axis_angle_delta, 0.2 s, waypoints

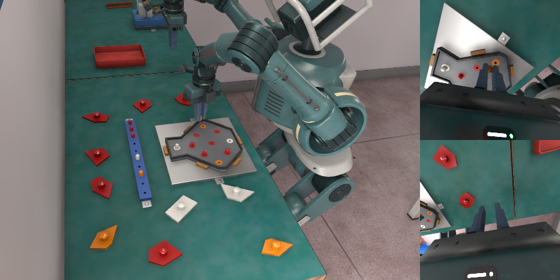R 328 -383 172, 0 0 -100, 1 -100 0, 22. L 300 -81 68, 1 1 -100, -94 -35 -1, 10. Base. Camera 588 813 762, -26 -72 -64, -96 28 8

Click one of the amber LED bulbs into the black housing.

right position: 0.0 0.0 0.0
left position: -1.3 -0.4 -1.4; rotation: -0.43 0.90 0.01 0.2; gripper: 0.0
base: 0.0 0.0 0.0
